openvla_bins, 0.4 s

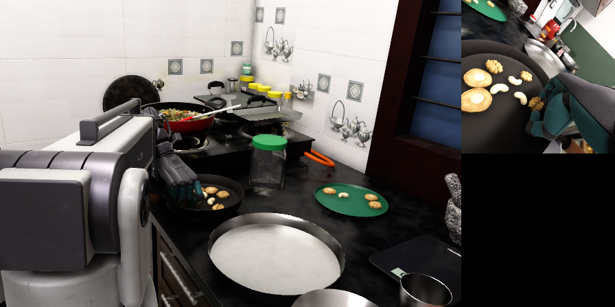R -113 133 926, 2 96 29, 77 17 -61, 10, tips 17 26 104, 17 69 105, 7 32 73, -8 29 67, -17 31 59. Base. Camera 1319, 5 -93 -35

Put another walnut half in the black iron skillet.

128 128 128 128 128 128 34 128 125 129 128 131 128 128 128 129 128 129 129 128 128 128 128 128 128
